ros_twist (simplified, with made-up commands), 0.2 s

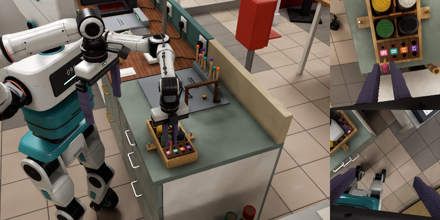R 410 -158 422, 0 0 -100, 0 -100 0, 128. L 526 53 130, 2 -1 -100, 68 73 1, 22. Base. Camera 905 -733 1024, -35 68 -64, 89 45 -1

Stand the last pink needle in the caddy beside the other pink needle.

right_twist: {linear: {x: 0.000, y: 0.000, z: 0.000}, angular: {x: 0.00, y: 0.00, z: 0.00}}
right_gripper: {position: 0.128}
left_twist: {linear: {x: 0.000, y: 0.000, z: 0.000}, angular: {x: 0.00, y: 0.00, z: 0.00}}
left_gripper: {position: 0.029}
cmd_vel: {linear: {x: 0.000, y: 0.000}, angular: {z: 0.00}}
